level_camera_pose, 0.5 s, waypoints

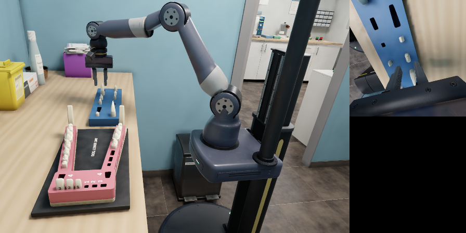R -305 341 1038, 0 100 1, -98 1 -18, 31. Base. Camera 453, 3 42 91, 100 -8 0
R424585509500600501402501482031 B500500500

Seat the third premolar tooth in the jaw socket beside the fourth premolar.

R423600509
